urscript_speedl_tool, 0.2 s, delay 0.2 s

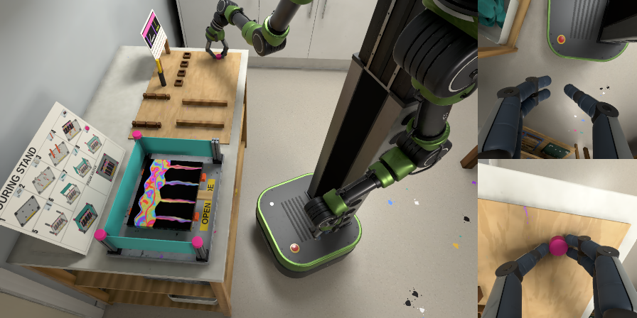R -126 920 1296, 4 100 0, 98 -4 17, 24, tips 0 -21 146, 12 20 147, -12 20 147. L 284 1075 416, -4 100 -2, 93 5 37, 20, tips 0 19 145, 12 -18 146, -12 -18 146. Base. Camera 1748, -2 82 58, 100 2 0

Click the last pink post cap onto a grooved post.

speedl(in_tool([-0.174, -0.027, -0.096, 0.00, 0.02, -0.39]), a=5) # right
rq_move(245) # right
set_thumb([0.000, 0.008, -0.002]) # right
set_index([0.000, -0.008, -0.001]) # right
set_middle([0.000, -0.013, -0.004]) # right
speedl(in_tool([0.000, 0.000, 0.000, 0.00, 0.00, 0.00]), a=5) # left
rq_move(215) # left
set_thumb([0.000, 0.000, 0.000]) # left
set_index([0.000, 0.000, 0.000]) # left
set_middle([0.000, 0.000, 0.000]) # left
set_base([0.000, 0.000, 0.00])
